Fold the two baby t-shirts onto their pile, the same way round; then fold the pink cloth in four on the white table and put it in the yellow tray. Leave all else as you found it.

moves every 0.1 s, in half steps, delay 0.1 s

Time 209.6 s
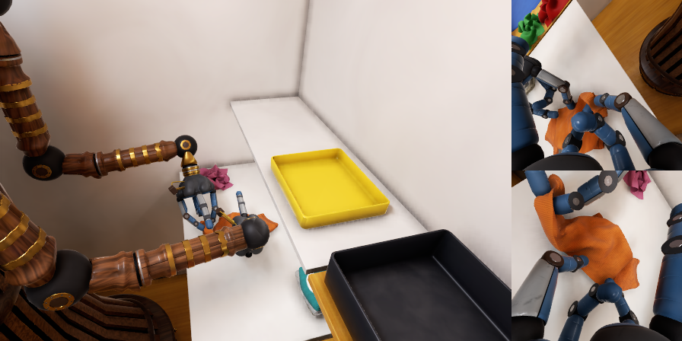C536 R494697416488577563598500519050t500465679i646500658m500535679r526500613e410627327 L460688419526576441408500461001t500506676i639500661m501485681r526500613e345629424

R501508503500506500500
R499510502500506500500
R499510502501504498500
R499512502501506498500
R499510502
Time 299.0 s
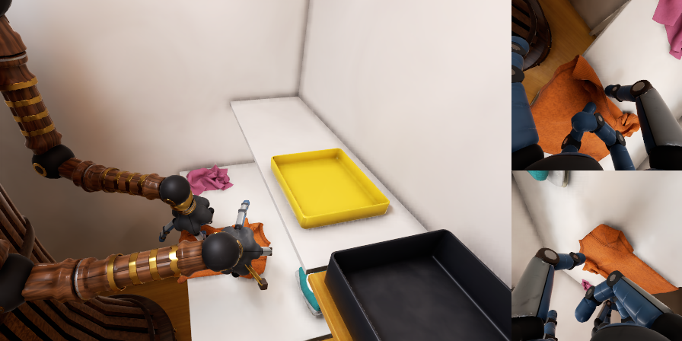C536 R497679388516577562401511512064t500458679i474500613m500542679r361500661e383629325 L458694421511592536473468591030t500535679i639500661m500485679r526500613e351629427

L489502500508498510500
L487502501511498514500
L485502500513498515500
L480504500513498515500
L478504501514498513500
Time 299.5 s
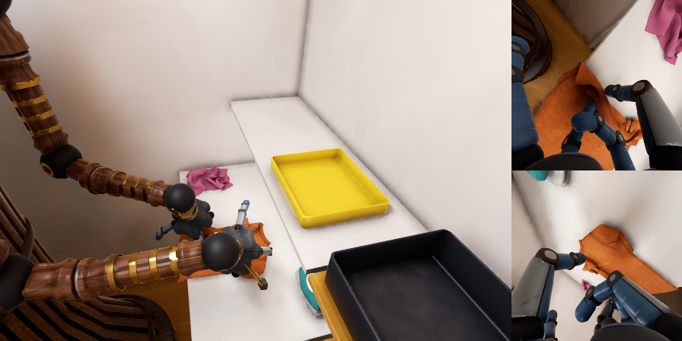C536 R497679388516577562401511512064t500458679i474500613m500542679r361500661e383629325 L454695421500589546476456586030t500535679i639500661m500485679r526500613e357629427

L476506500512496512500
L478506501511496509500
L477504503509496509500
L477502503507498508500
L479502502506498505500
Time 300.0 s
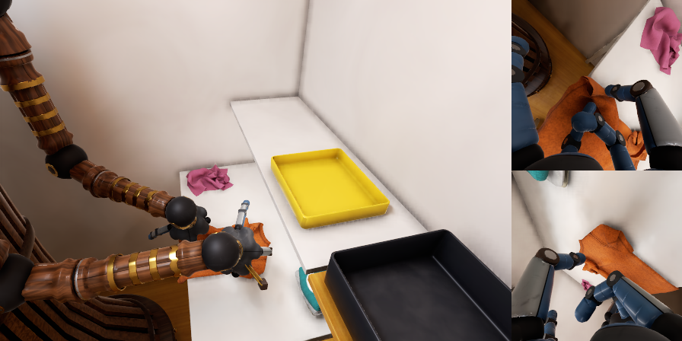C536 R497679388516577562401511512064t500458679i474500613m500542679r361500661e383629325 L448697422491584554478445581030t500535679i639500661m500485679r526500613e360628426

L482502501505498502500
L487502501
L490502502501500503500
hold
hold
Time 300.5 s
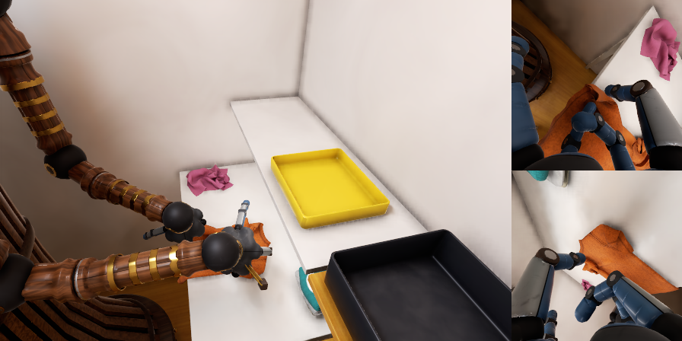C536 R497679388516577562401511512064t500458679i474500613m500542679r361500661e383629325 L444697422488581557479442578030t500535679i639500661m500485679r526500613e359628426

L500498500
hold
hold
L497500503498500499500
L497500507496500498500
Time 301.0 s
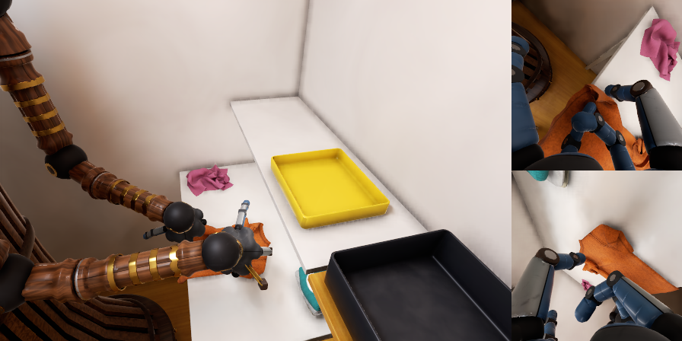C536 R497679388516577562401511512064t500458679i474500613m500542679r361500661e383629325 L445697423488581557479442578030t500535679i639500661m500485679r526500613e359628426

L497498512495500498500
L498498514493500497500
L495500515491500496500
L495500515490500498500
L497498512
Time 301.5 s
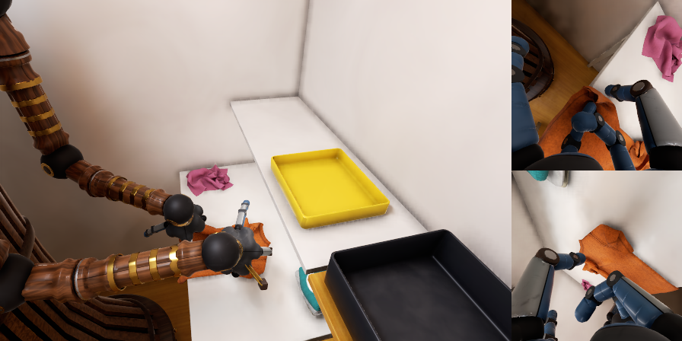C536 R497679388516577562401511512064t500458679i474500613m500542679r361500661e383629325 L444698426490585552478448582030t500535679i639500661m500485679r526500613e354629427

L497498507496500498500
L496500505
hold
hold
hold
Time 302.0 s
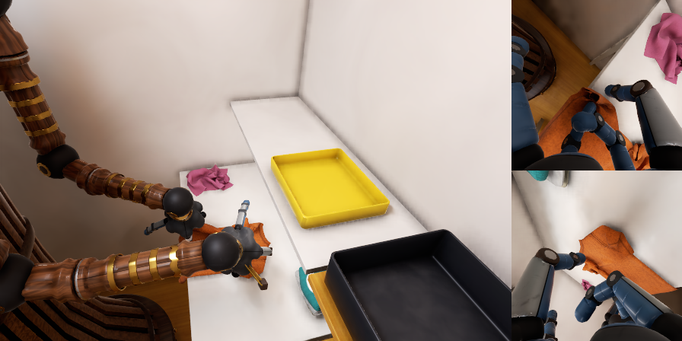C536 R497679388516577562401511512064t500458679i474500613m500542679r361500661e383629325 L444698427490586549478450584030t500535679i639500661m500485679r526500613e353629427

hold
Lt500492501m500507498
hold
Lt500492501m500507498
Lt500491500m500505498
Lt500492501
Lt500494501
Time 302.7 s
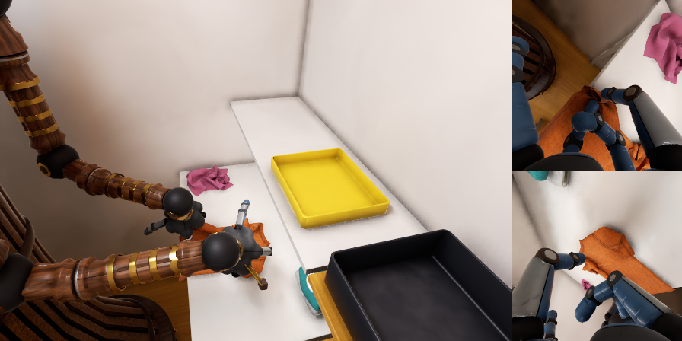C536 R497679388516577562401511512064t500458679i474500613m500542679r361500661e383629325 L444698427490586549478450584008t500521680i639500661m500493676r526500613e353629427

Lt500490499
Lt500486496
Lt500487494
hold
Lm500503499
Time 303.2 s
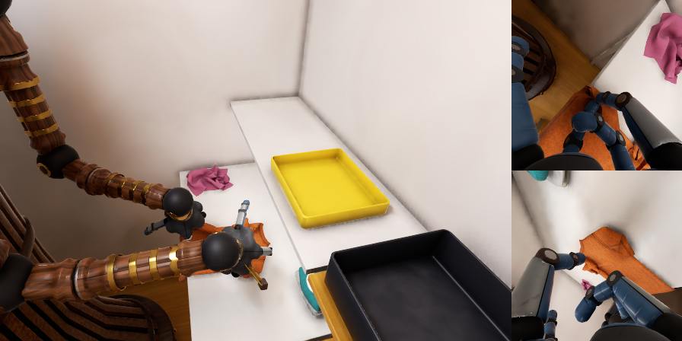C536 R497679388516577562401511512064t500458679i474500613m500542679r361500661e383629325 L444698427490586549478450584000t500510678i639500661m500491678r526500613e353629427

Lt500493496
R499498502
R499500508 L500498500498500499500
R497500516
R496500524499500502500 L497496501496500498500
R497500531 L497496501495500498500
R496500542498500504500 L497496501493498497500
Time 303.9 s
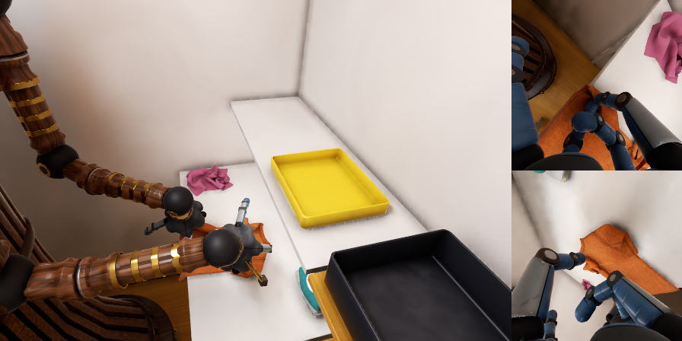C536 R496680392515577562401510512064t500458679i474500613m500542679r361500661e384629325 L444697427491588547477452585000t500510679i639500661m500491678r526500613e352629427

R495502550497498503500 L497494501492498499500
R497502551497498503500 L497492503490500498500
R494504552497498503500 L495494502491500496500
R495502550497500503500 L496494500489500495500
R492504551497500503500 L497492501489500495500
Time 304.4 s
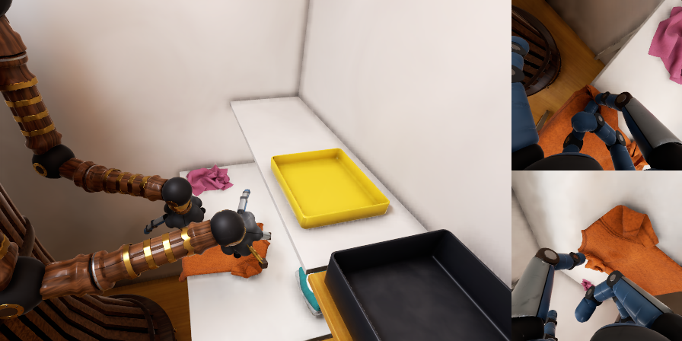C536 R496681404512579560401507510064t500458679i474500613m500542679r361500661e390629324 L444696427493591541476459588000t500510679i639500661m500491678r526500613e349629427

R495504550496500505500 L496494500489500495500
R494504552494498504500 L495496502487502494500
R494504552494498504500 L495494502485502493500
R492504551494500504500 L495494502486500492500
R492504551492500503500 L496494500486502492500
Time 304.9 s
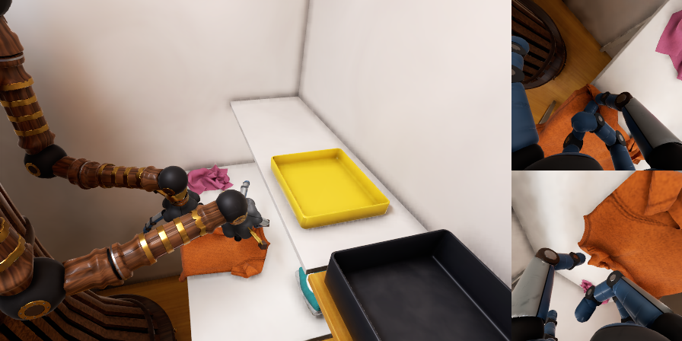C536 R494683420508583555400503509064t500458679i474500613m500542679r361500661e403628324 L443695427498596528474472593000t500510678i639500661m500491678r526500613e341629427

R493506550491498505500 L495494502484502491500
R493510550491498505500 L493494501483502490500
R492516547489498504500 L495492502483500490500
R494526537490500502500 L493492501482500492500
R497534525491500500500 L494494499481500494500
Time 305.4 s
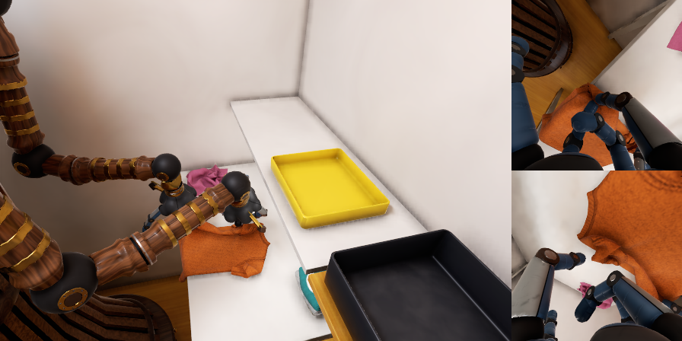C536 R493687433504588547400500508064t500458679i474500613m500542679r361500661e418625327 L443693427507599513474489596000t500510678i639500661m500490678r526500613e333628426

R496536514494500499500e531490505 L494494499485502495500
R497532507496500500500e523494502 L494494499488502497500
R499524502 L496496498493500497500
R497516501498500499500 L496498498496500498500
R499506497
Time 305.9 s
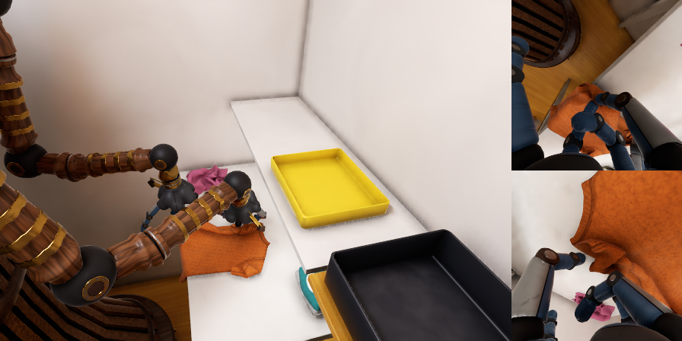C536 R492696436503591542400499508064t500458679i474500613m500542679r361500661e422624328 L442692427511599502474501597000t500510678i639500661m500490678r526500613e330628425

hold
hold
hold
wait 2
R498500495
R500502489
